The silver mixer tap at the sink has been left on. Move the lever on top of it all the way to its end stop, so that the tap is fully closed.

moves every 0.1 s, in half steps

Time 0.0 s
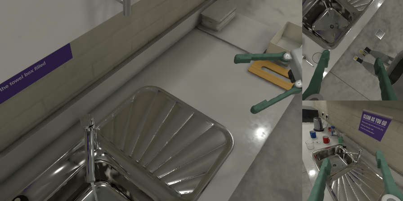C549 R565624373405529490480466592124e686652354 L509631245512592536598495482124e452571160

R500500500500500500488
R498514496
R496536488500500500475
R490562479
R483584472498502499476
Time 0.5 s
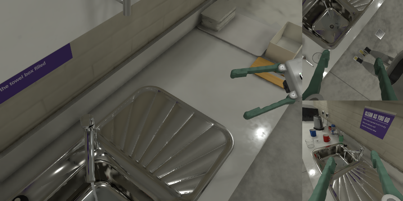C549 R564631371405529490480466592099e686658351 L509631245512592536598495482124e452571160

R472594470498502496500
R464596471498504496484
R452590475496506495500
R439582479494508491483
R432566487493510488500
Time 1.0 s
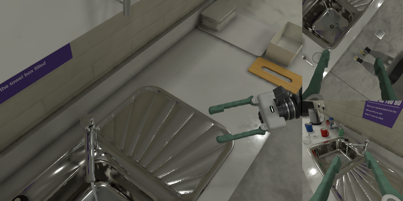C549 R551657364406534494483471594063e685667347 L509631245512592536598495482124e452571160

R431548493493510488500e482454546
R433534497492510490488e484418557
R448520499494510491500e488416552
R466510504497508493500e488436537
R475502502498504496500
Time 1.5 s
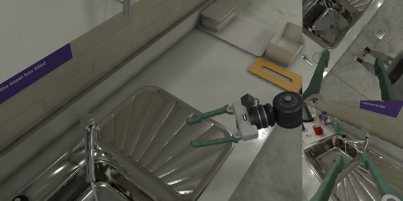C549 R537664363409541499489477597050e681651359 L509631245512592536598495482124e452571160

R478502505497504498500
R478502505498506496500
R478502505498506496500
R476502504498504496500
R477504502496504495500
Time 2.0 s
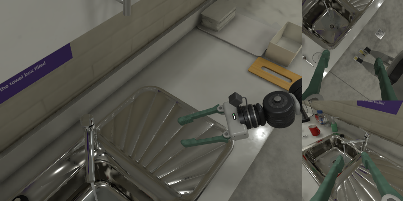C549 R531664364410544501492480598050e675645365 L509631245512592536598495482124e452571160

R475504502496506495487e450538518
R468502505494506494500e432550520
R461500505494506491500e418552523
R458498506494508491500e405542521
R459498504494510491500e406530520
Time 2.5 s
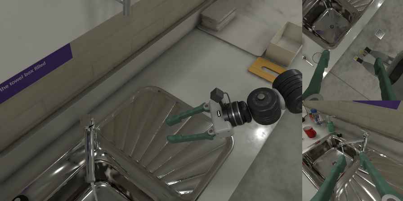C549 R521665365413550504497486599037e657656370 L509631245512592536598495482124e453571160

R456498505495510490488e403518520
R444496509493512486500e382508523
R433494511491516485500
R430494512489518483487
R434492509489516483500e385454515
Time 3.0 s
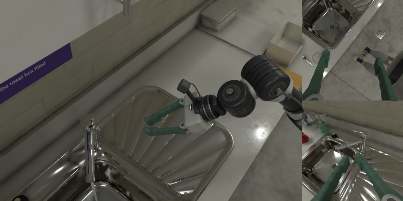C549 R507664368420559510507493600018e626656376 L509631245512592536598495482124e452571160

R438492507489516483500e406432515
R440492508488518482488e417414513
R440490511488520482500e421406508
R439494510489520481500e419404500
R435496508487520480500e414402489
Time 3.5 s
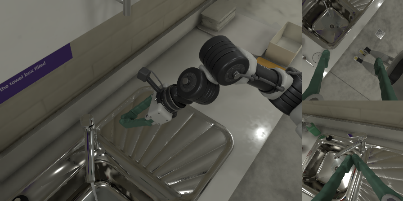C549 R491662370433573514523502597000e603635379 L509632245512592536598495482124e452571160

R435496508485520478500e412404478
R446498505488518482500e424422474
R462498504492516487500e440444475
R480502501495508492500e465472484
hold
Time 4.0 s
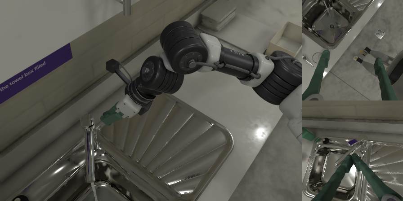C549 R478661372446583515537508593000e586617373 L508632245512592536598495482124e452571160

R502500501500500500500
hold
hold
R499500497
R486504503e495492497
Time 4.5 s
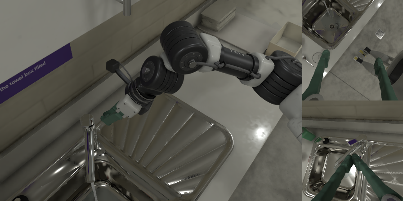C549 R478661372446583515537508593000e586617373 L509631245512592536598495482124e452571160

R461510513e483476489
R435518522e462466478
R419526528e451464468
R422534528e450482467
R441540524
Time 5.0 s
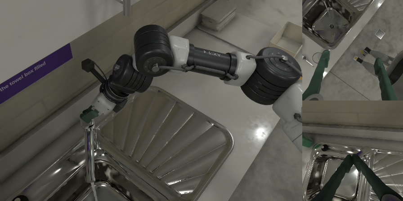C549 R461668378447584514537508593000e575610367 L508632245512592536598495482124e452571160

R467544514
R487536506
R498532496
R502530489
R502532487
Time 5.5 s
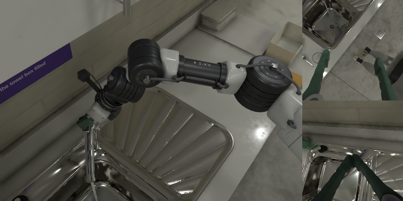C549 R459677378447583515537508593000e572615366 L509631245512592536598495482124e452571160

R502532487
R501528491
R501524496
R501518498
hold
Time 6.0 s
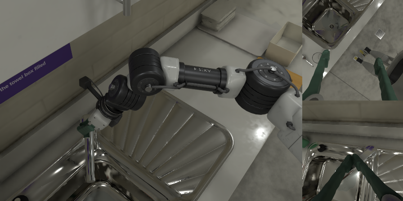C549 R459681376446583515537508592000e573618366 L509631245512592536598495482124e452571160

hold
hold
R504492498
R512466496499500497540
R527436491500500500540
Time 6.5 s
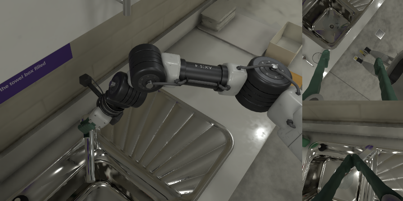C549 R460676376447583515537508592000e574617367 L508632246512592536598495482124e452571160

R549422487500500500540
R566428483500500500540
R577444481500500500540e568458528
R584458481498500499540e576444526
R585466479498500499540e578448523
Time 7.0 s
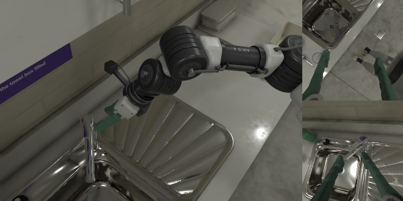C549 R479661371446583515538508592057e589606373 L509631245512592536598495482124e452571160

R578476479499498497540e570458517
R564484482499498497540e556466510
R538494489498500499540
R512500496498500499531
hold
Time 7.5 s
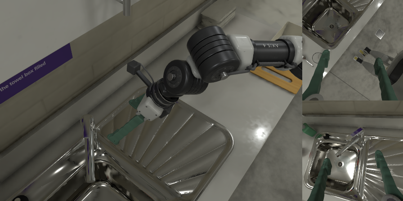C549 R490658368446583515537508593124e601600376 L509631245512592536598495482124e452571160

hold
hold
hold
hold
R500500500
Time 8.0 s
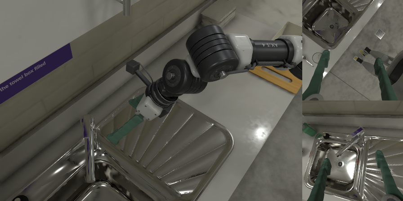C549 R490658368446583515537508593124e601599375 L509631245512592536598495482124e452571160

hold
hold
hold
hold
hold
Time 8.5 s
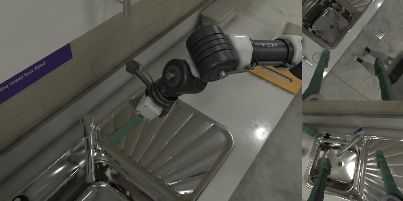C549 R490658368446583515537508593124e601599375 L509631245512592536598495482124e452571160

R500500500
hold
hold
hold
hold
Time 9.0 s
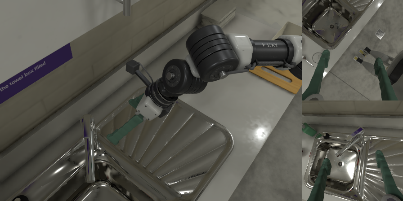C549 R490658368446583515537508593124e601599375 L509631245512592536598495482124e452571160

hold
hold
hold
hold
hold
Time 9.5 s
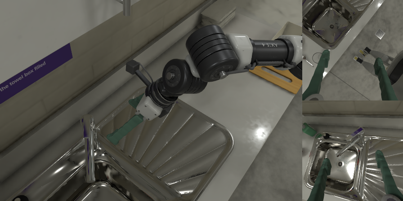C549 R490658368446583515537508593124e601599375 L509631245512592536598495482124e452571160

done
